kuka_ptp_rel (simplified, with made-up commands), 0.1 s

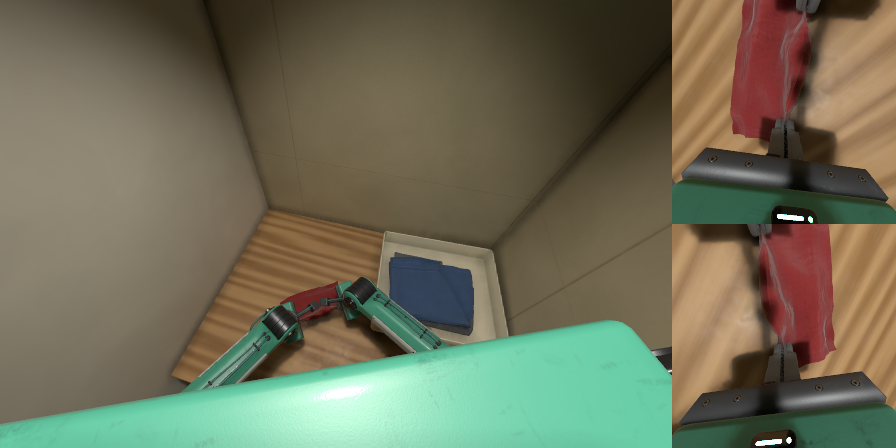R joints 2 14 -37 90 16 -64 -69, 449 -75 30, 23 24 -94, 94 21 28, 2. L joints 4 20 -50 95 6 -65 -27, 414 78 31, 30 -12 -95, -94 -21 -27, 2. Torso joints 921. Base. Head -9 52. Camera 129 -11 906, 61 -9 -79, -15 -99 0

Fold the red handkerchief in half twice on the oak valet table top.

R: PTP_REL {A1 -1.09, A2 0.06, A3 0.33, A4 1.57, A5 -1.09, A6 0.63, A7 0.79}
R: GRIP(2.9)
L: PTP_REL {A1 -0.65, A2 0.71, A3 -0.08, A4 1.43, A5 -1.79, A6 0.40, A7 0.57}
L: GRIP(4.9)
